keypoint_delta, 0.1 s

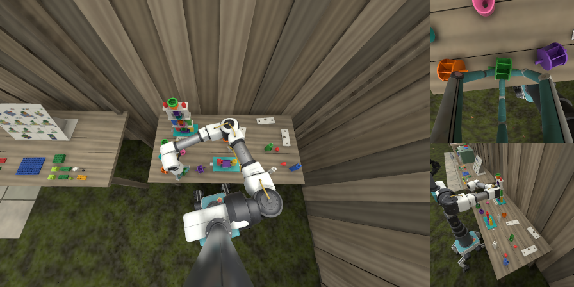R -235 1024 175, 0 100 0, 79 0 -61, 26, tips 0 -23 198, 19 16 198, -9 5 195. Base. Camera 1081, 0 93 36, 100 0 0

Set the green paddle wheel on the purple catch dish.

R500480500511501491487501509t500513497i488482495m502500500 B500500500
